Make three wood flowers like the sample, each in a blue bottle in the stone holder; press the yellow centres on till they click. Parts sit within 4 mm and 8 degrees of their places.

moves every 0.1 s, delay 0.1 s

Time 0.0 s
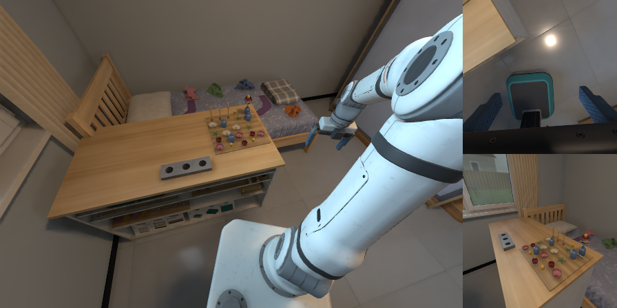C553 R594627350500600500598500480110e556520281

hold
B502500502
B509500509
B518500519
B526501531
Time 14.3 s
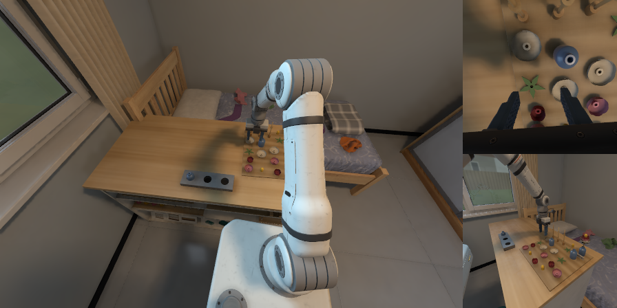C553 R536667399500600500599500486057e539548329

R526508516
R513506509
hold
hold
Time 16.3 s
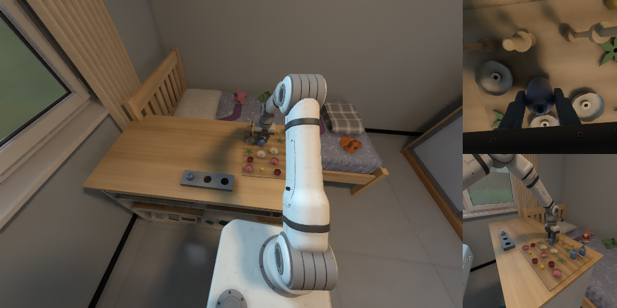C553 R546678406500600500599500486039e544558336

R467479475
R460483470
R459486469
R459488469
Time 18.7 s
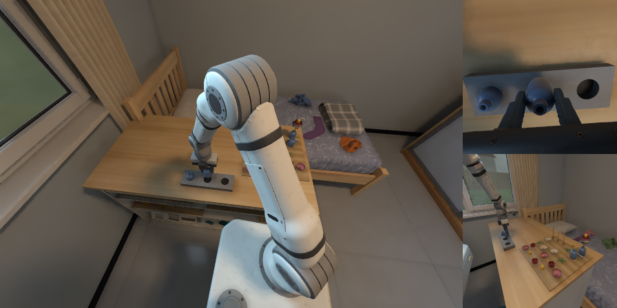C553 R471673350500600500599500486039e503539307

R498505490
R498506492
R499506495
R500506498
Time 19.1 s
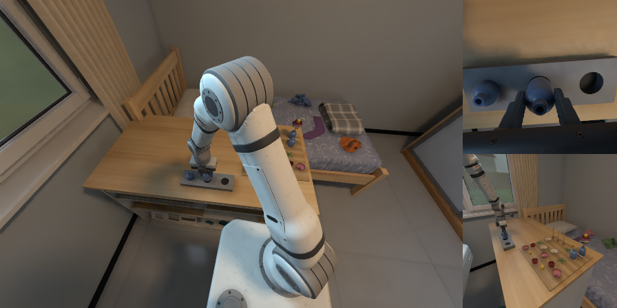C553 R471676346500600500599500486039e502540306

R500505500
R500505500
R500504500
R500503500
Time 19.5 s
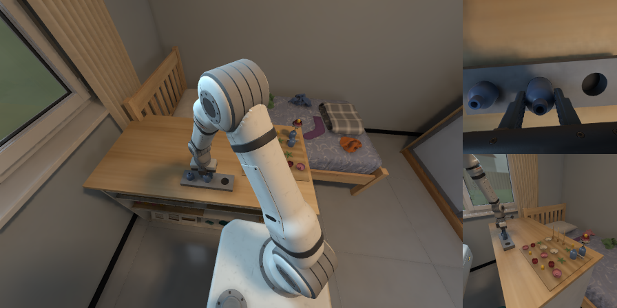C553 R471678346500600500599500486039e501541308

hold
hold
hold
R500506499
R500513499500500500511
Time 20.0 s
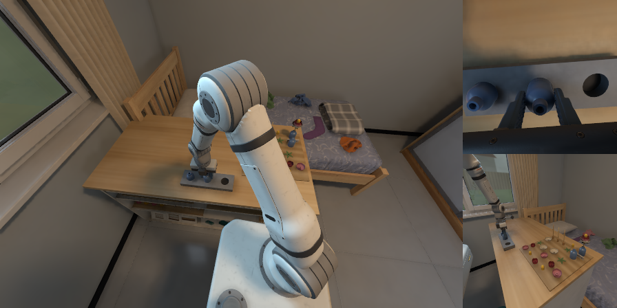C553 R471679346500600500599500486039e500541308

R500512500
R500505500
hold
R500500500
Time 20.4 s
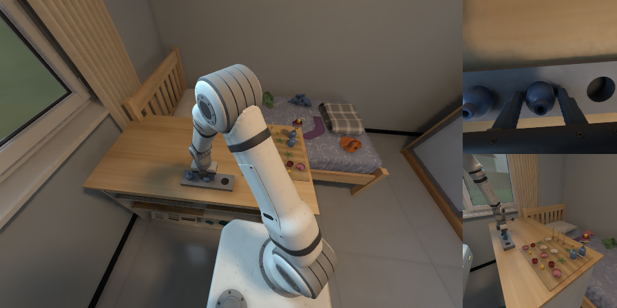C553 R471683346500600500599500486050e499544310

hold
hold
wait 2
R500487500
R502474501501500500507
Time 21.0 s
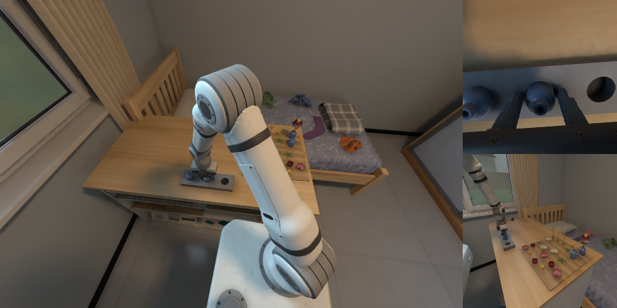C553 R471681346500600500599500486050e500543309

R514468506
R527471513501500500500
R538478520502500500500
R544485522502501499500
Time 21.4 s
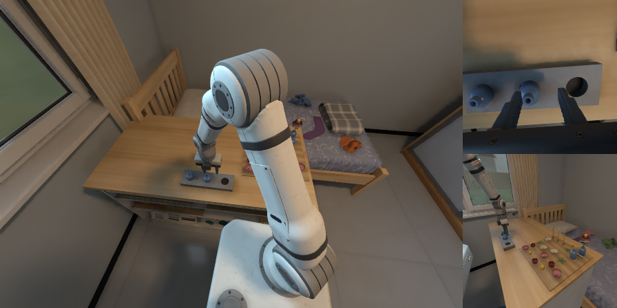C553 R481669351500600502599500486050e510535305

R547490523502501499500
R548492524503501499500
R548493525503501499500
R547494524503501499500
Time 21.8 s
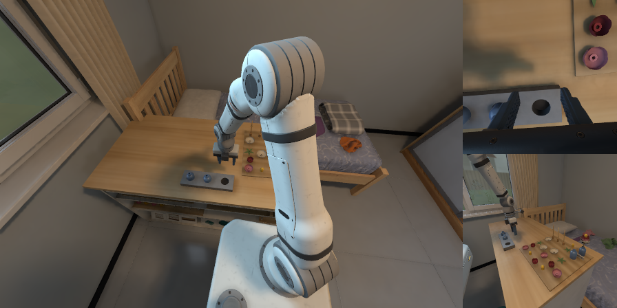C553 R501665361501600505599500484057e521532307

R547495524503501499500
R548495524503501499500
R548496525503501499500
R548497525503501499500
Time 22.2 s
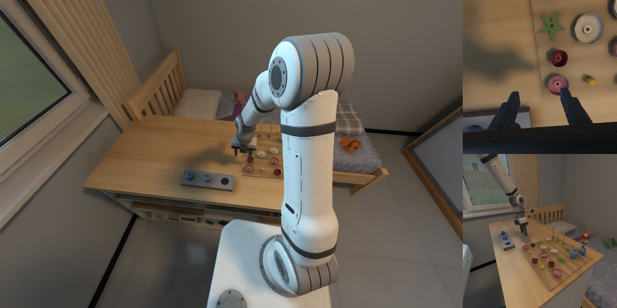C553 R521663371501600509599500483057e531532309

R547497524502501499500
R547497524503501499500
R548498524503501499500
R548499524503501499500
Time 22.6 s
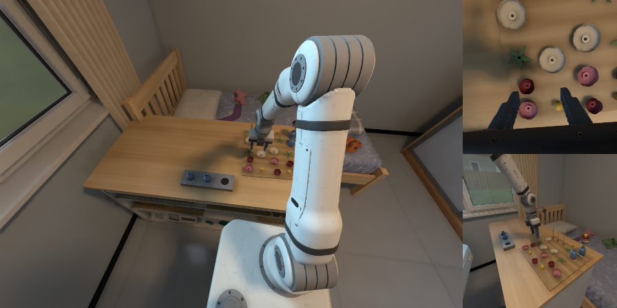C553 R542662381502599513598500482057e541534313

R548499524503501499500
R547500524503501499500
R548501523502501499500
R548502523502501499500
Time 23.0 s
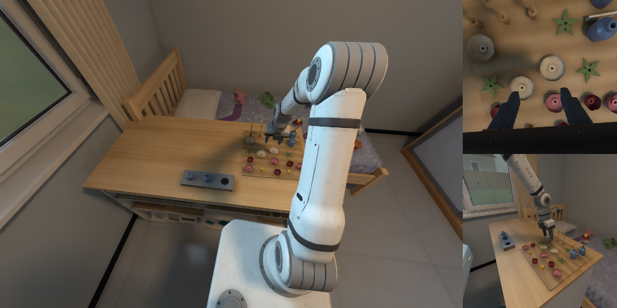C553 R562662391503599516598500480057e551538317

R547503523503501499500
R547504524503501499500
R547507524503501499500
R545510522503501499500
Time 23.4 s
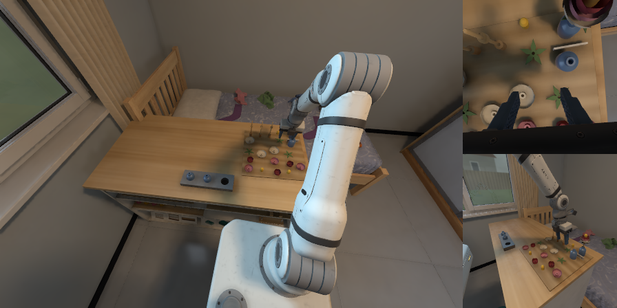C553 R583664401504598520598500479057e561545323

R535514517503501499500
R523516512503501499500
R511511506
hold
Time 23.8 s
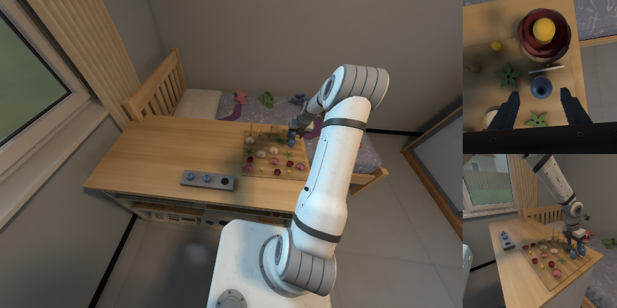C553 R594670406505597523598500478057e567551327

hold
hold
R500489500
R500478500
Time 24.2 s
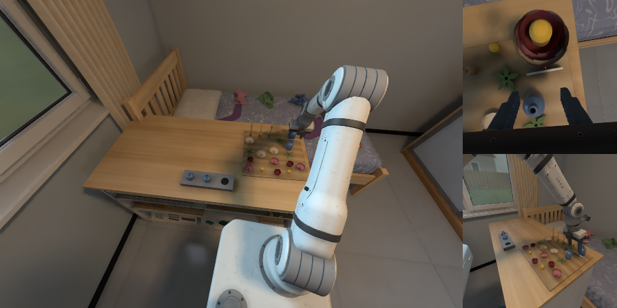C553 R594669406506597523598500478057e567550326

R499468499
R497470496498500501500
R493495491492500502500
R489523487487500503500
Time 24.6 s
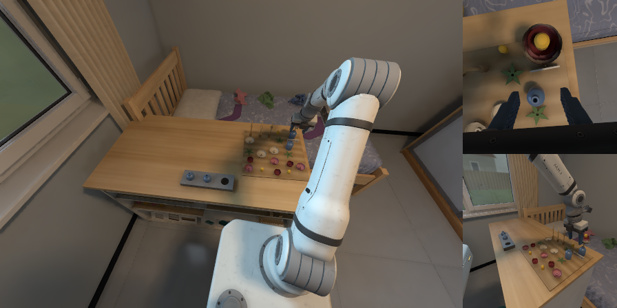C553 R592659404504598519598500478057e566546324

R489533488485501503500
R492525491486500503500
R496513493491500502500
hold
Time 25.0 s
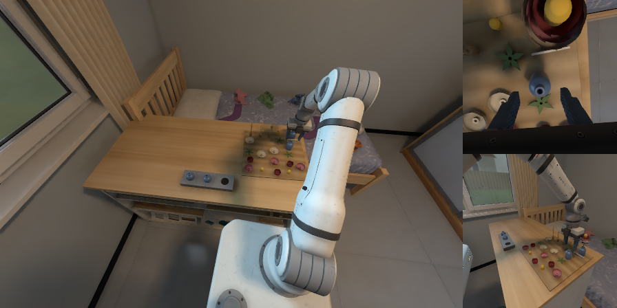C553 R589670400500600500597500478057e566554330

hold
hold
R500511501
R500522501
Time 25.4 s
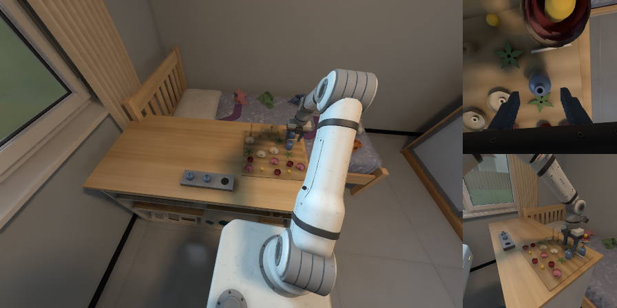C553 R589671400500600500597500478057e567555331

R500527501
R500524500500500500460
R500516499500500500460
R500507500500500500460
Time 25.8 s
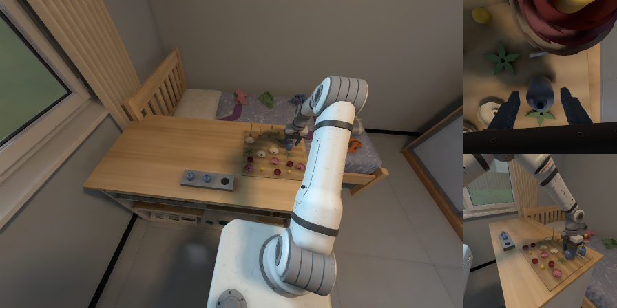C553 R589681400500600500597500478050e568561334

R500502500500500500460
R500500500500500500460
hold
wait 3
R496490497
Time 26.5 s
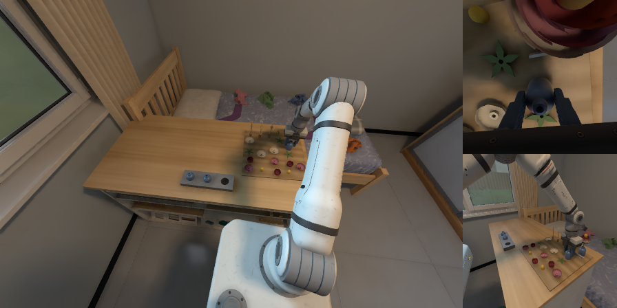C553 R589682400500600500597500478039e568561335

R489480493
R475476486
R463479479
R456484476
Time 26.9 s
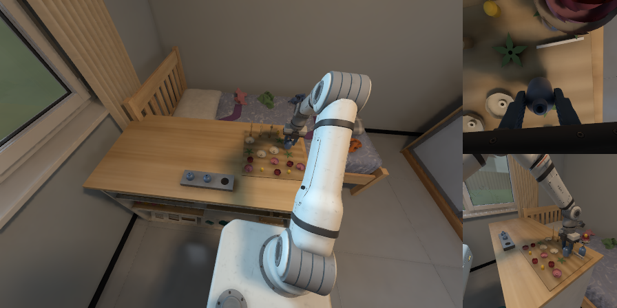C553 R584676397500600500597500477039e564555331

R455487474500500500500
R454489473
R454490473
R454492474
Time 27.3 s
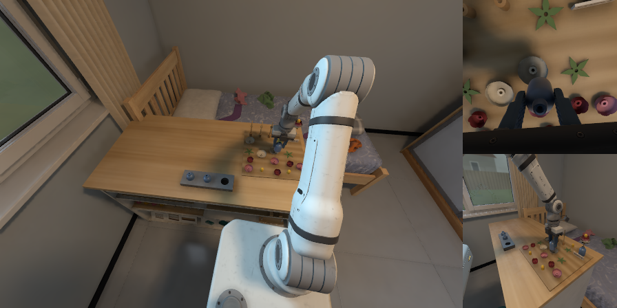C553 R562669385500600500597500477039e551542322

R454493474
R454494474
R454494473
R454495473
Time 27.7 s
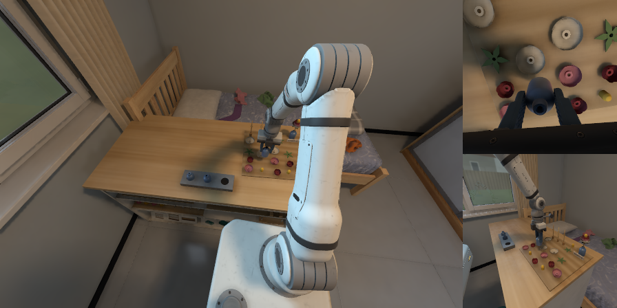C553 R542667375501600500597500477039e541536315

R453496474
R453498474
R453499474
R454500474
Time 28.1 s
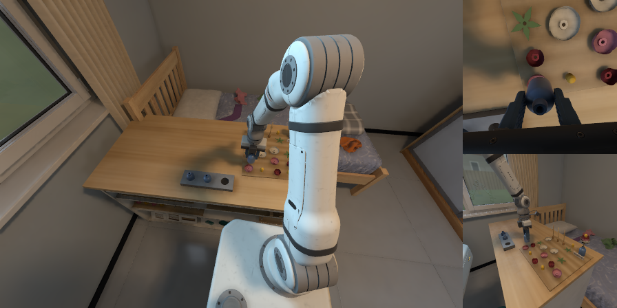C553 R522666363501600500597499477039e530532309

R454502473
R454505474
R456509475
R465514480
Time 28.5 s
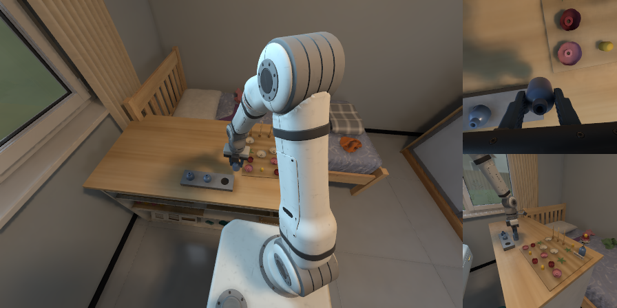C553 R503667353501600500597499477039e520532305

R477517487
R489512494
hold
hold
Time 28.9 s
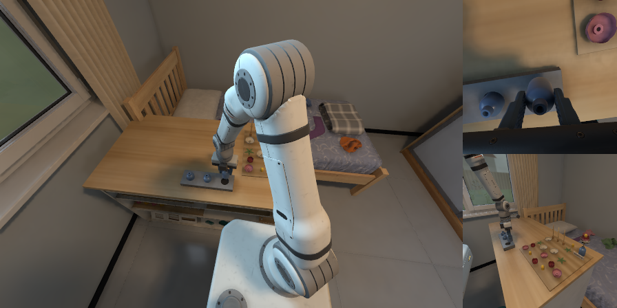C553 R494673348500600500597500477039e515534306

hold
R499501497
R498502492
R498503489
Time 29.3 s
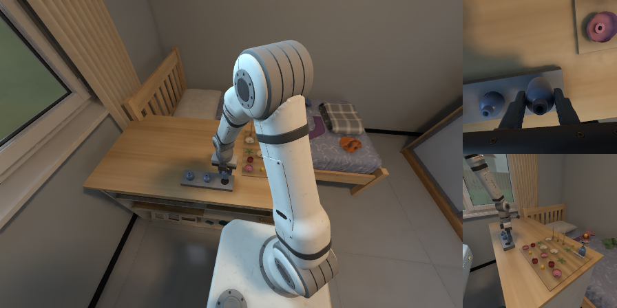C553 R494673347500600500597500477039e515534306

R498504490
R498506492
R498506495
R499505498
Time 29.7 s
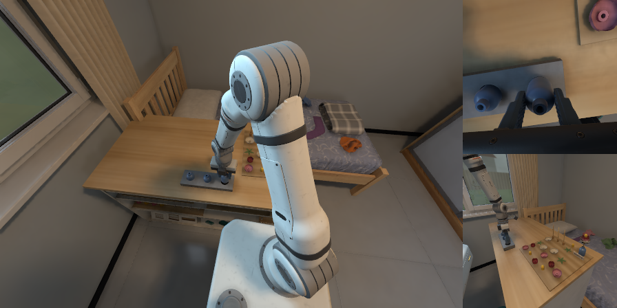C553 R493675343500600500597500477039e513534306

R500505499
R501505499
R500505500
R500503500
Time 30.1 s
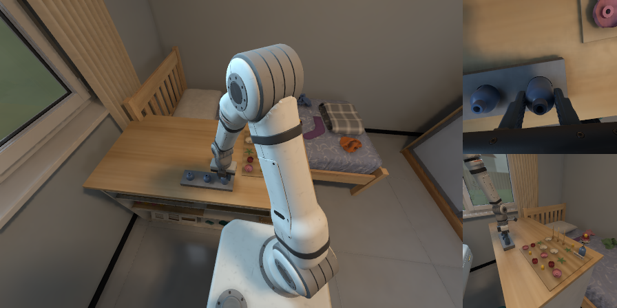C553 R493678343500600500597500477039e512536308

hold
hold
R500507500
R500514500500500500511
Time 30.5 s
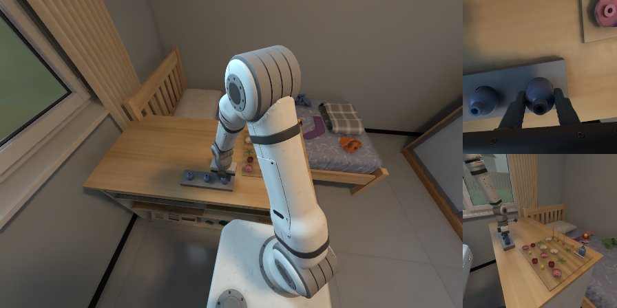C553 R493679343500600500597500477039e511537309

R500512500
R500504500
hold
R500500500
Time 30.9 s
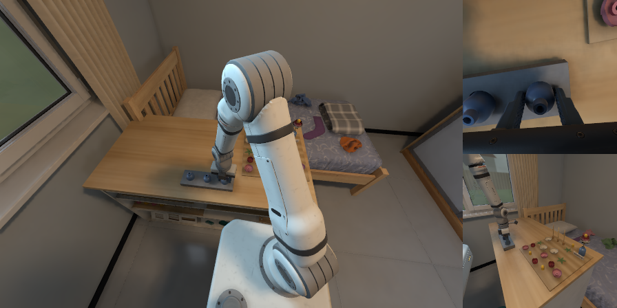C553 R493683343500600500597500477050e510539311

hold
hold
hold
hold
R500486500
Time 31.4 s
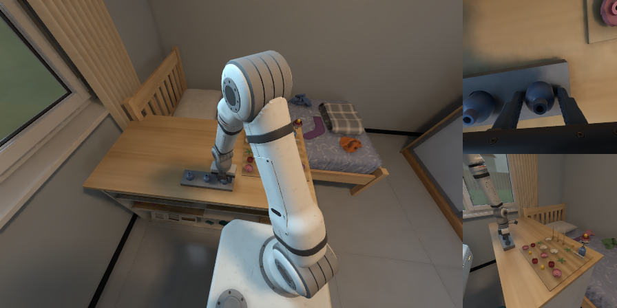C553 R493683343500600500597500477050e510539311

R501472502500500500476
R507465513
R513467526
R517473539
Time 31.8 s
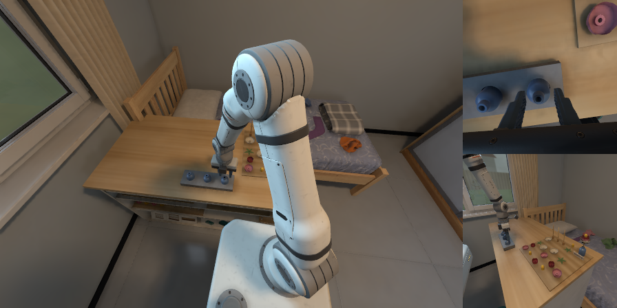C553 R496670348500600500597500477031e517532305

R520479545
R522483547
R523485548
R523487549
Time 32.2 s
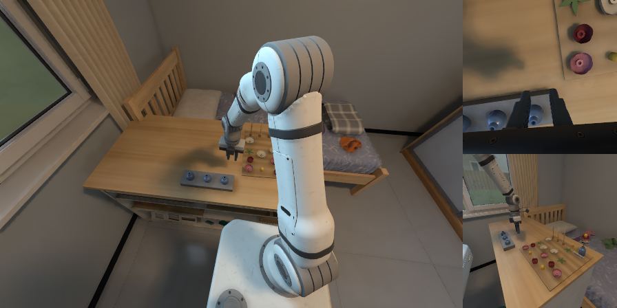C553 R505662368500600500597500477026e524534310

R523488549
R522489549
R522490549
R523491548
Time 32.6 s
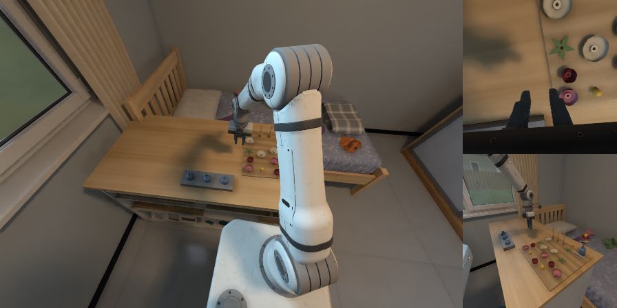C553 R513658386500600499597500478026e528538316

R523491549
R523492549
R522493549
R522494549
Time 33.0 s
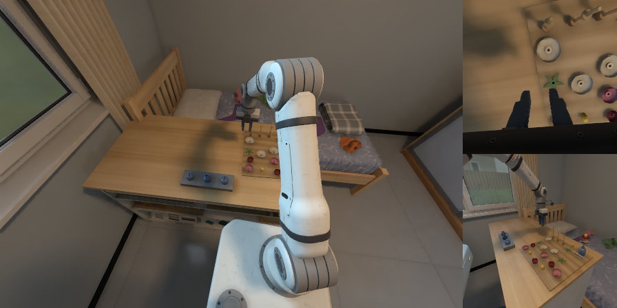C553 R525654410500600499597500478026e534550330

R522496548
R519501540
R514505529
R507503515
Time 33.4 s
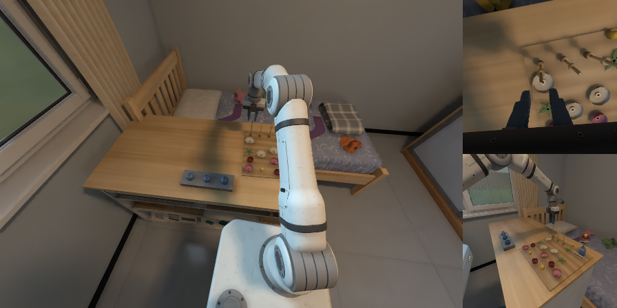C553 R533654426500600499597500478026e537563340

R502501505
hold
hold
R499510500
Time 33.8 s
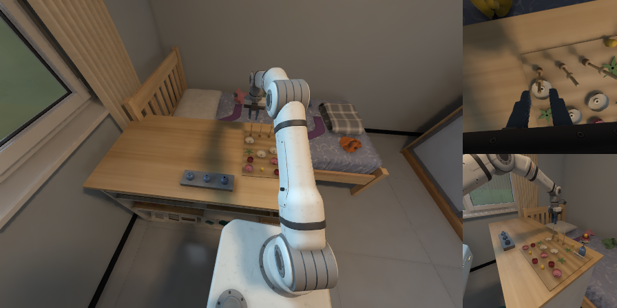C553 R534654428500600500597500478026e538565341

R499520499
R499525499
R500524499500500500474
R500516499
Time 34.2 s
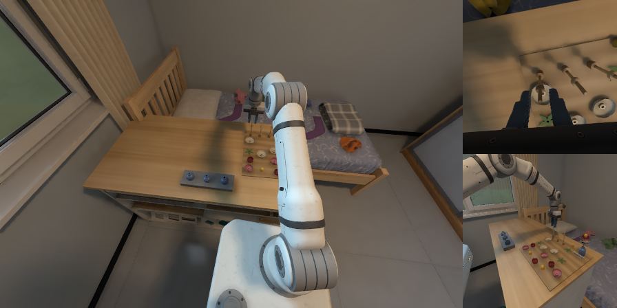C553 R533663428500600500597500478026e537568343

R500507500
hold
R500500500
hold
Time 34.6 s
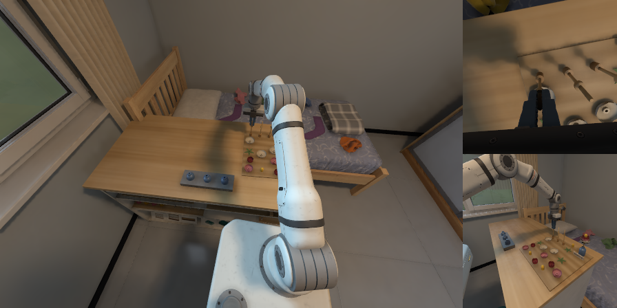C553 R533665428500600500597500478005e537569343

hold
R500480500
R497461497
R485459485
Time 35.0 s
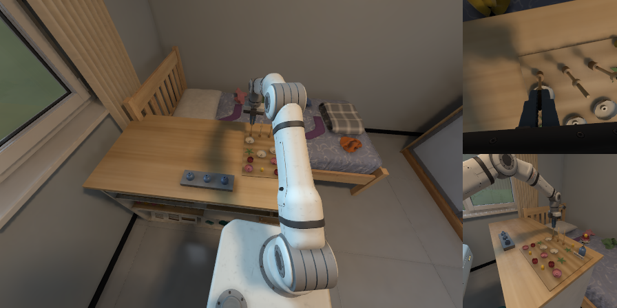C553 R533657427500600500597500478005e537565341

R471471473
R462481466
R460487463
R460491462
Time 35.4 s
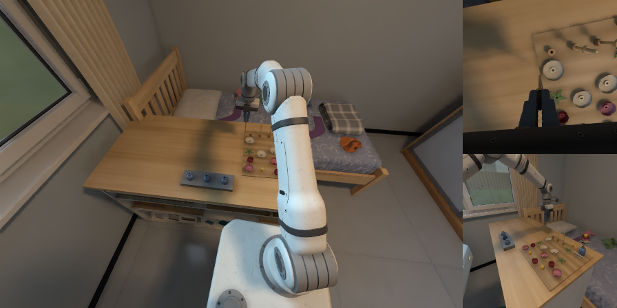C553 R518648415500600500597500478005e531551331

R459493462
R459494461
R459494461
R459495462
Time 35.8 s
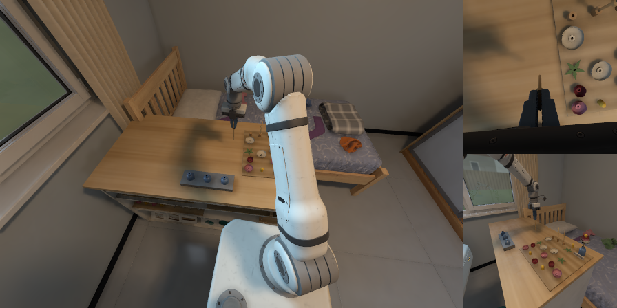C553 R501646398500600500597500478005e523542320

R459496462
R459497462
R459497461
R459498461
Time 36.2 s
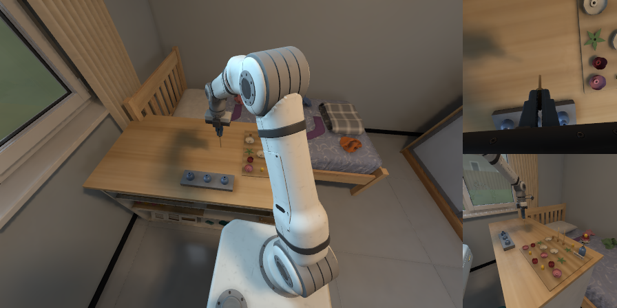C553 R485644384500600500597500478005e517538313

R458499461
R458499462
R459500462
R459501462
